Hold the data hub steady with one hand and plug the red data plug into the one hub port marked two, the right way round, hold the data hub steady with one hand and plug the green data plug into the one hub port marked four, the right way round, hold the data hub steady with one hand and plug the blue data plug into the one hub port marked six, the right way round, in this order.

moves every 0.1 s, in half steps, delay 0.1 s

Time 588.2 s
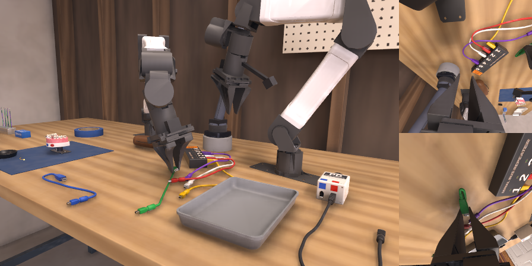C510 R490551415536592486583475550014 L522520447480592533412498452023

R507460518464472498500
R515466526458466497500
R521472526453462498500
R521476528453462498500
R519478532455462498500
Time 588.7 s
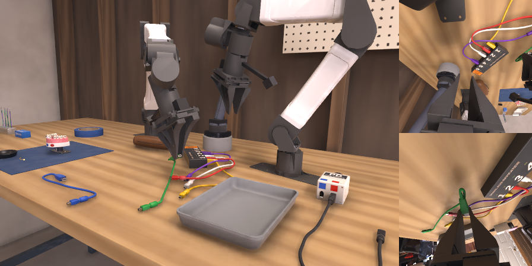C510 R493544419541586469570492571014 L522520447480592533412498452023

R519480532457462499500
R521480533455462498500
R520482535454462496500
R518484534454460496500
R518486534455460498500
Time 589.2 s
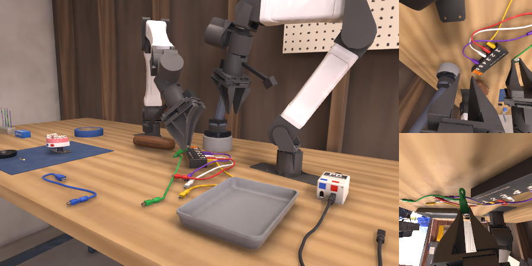C510 R497539427556568453542525587014 L522520447480592533412498452023

R518486534453462498500
R520486535453462498500
R521486533455462498500
R523486533453460498500
R522486535453460498500 L496498498502504501500
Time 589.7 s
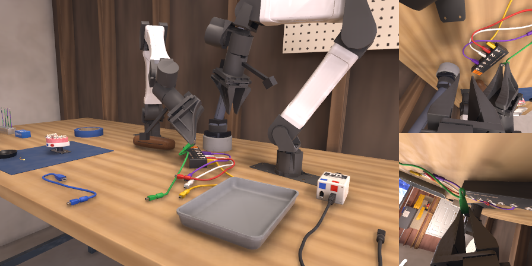C510 R501537435572549451515558580014 L522520447480592533412498452023

R522486540453460498500 L483506495505524509500
R520484539453460498500 L465516490509544515500
R518484536455462498500 L457524488512556518500
R516484535453462498500 L455526489512560518500
R518484536453462498500 L455526489511560520500
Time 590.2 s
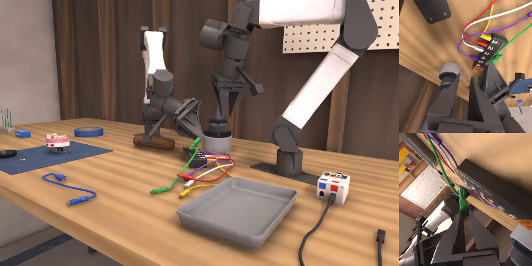C510 R506534443587531462493584554014 L516523445482588544403491480023

R517488537453462498500 L453524489511560520500
R517492537455462498500 L453522489514560519500
R514498539458462497500 L457518488512556518500
R509498525472476499500 L471510492508536512500
R503500512
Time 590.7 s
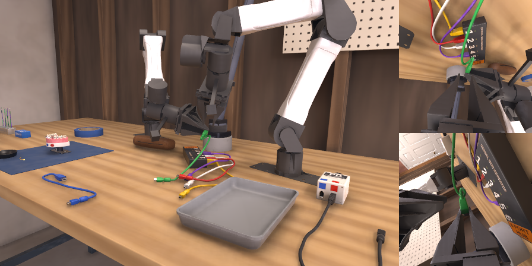C510 R510532451596519480485597518014 L505528442494581558406476523023

hold
R499502502500498500500
hold
hold
hold
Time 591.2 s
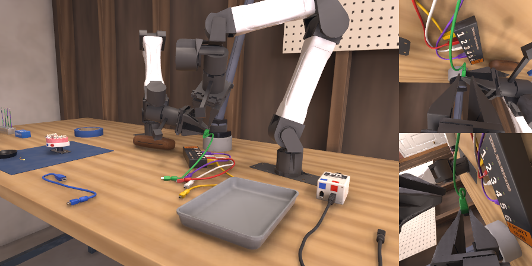C510 R510532453597518483484598513014 L504529442496581559408474529023

hold
hold
L502510512506492496493
L504520521509486493500
L505524524508488492500
L503520523504494495500
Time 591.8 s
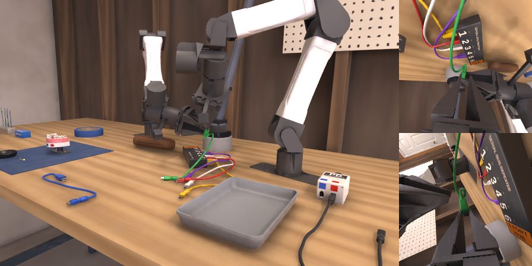C510 R510532453597518483484598513014 L504531444494579562406475523016

L503518519503498497500
L504518517
L503520512
L502518510
L504514506
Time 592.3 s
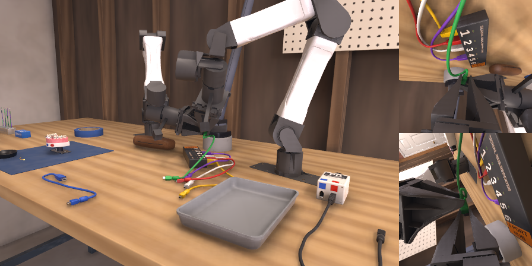C510 R510532453597518483484598513014 L504536448494578563405476521016

hold
L506504502501500498500
hold
hold
hold
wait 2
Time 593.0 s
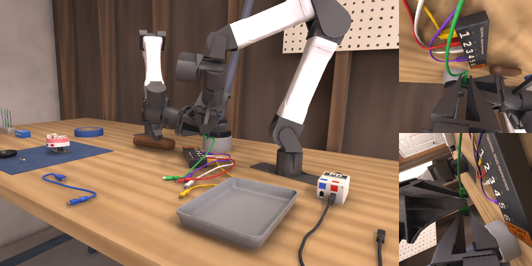C510 R510532453597519483484598514014 L504537448494578563405476521016

hold
hold
hold
hold
hold
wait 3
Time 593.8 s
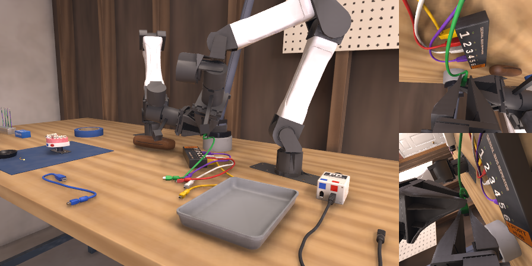C510 R510532453597519483484598514014 L504537448494578563405476521016

hold
hold
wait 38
L506502502501500498484
hold
hold
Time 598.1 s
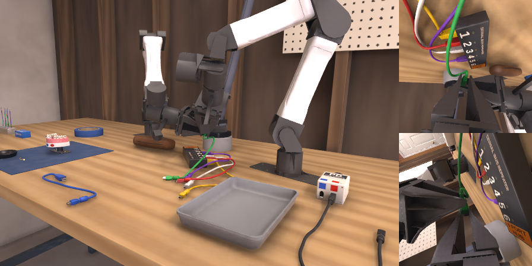C510 R510532453597519483484598514014 L504537448494578563405476520008

hold
hold
hold
hold
hold
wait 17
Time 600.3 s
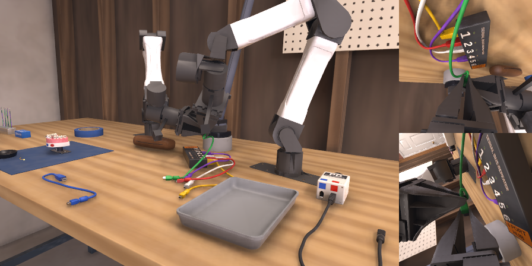C510 R510532453597519483484598514014 L504537448494578563405476520008

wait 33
L504502502
hold
hold
hold
hold
hold
hold
hold
hold
hold
hold
hold
hold
hold
hold
hold
hold
hold
hold
hold
hold
hold
hold
hold
hold
hold
hold
hold
hold
hold
hold
hold
R499496497496500498510
